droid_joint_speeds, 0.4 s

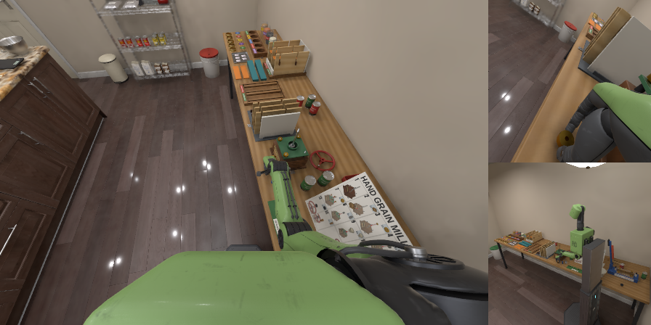R joints 14 -3 67 -44 -5, 561 -121 17, 0 0 -100, 100 8 0, 12, tips 15 28 125, 15 65 126, 7 45 62, -10 42 56. Torso joints 922. Base. Head 0 58. Camera 119 0 803, 53 0 -85, 0 -100 0

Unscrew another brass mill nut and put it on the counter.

[-0.06, -0.01, 0.55, -0.49, -0.02, 0.75, -0.001, -0.016, 0.000, 0.000, 0.023, 0.000, 0.000, -0.003, 0.015, 0.000, -0.001, 0.013, 0.000, 0.000, 0.000, 0.000, 0.00, 0.00]
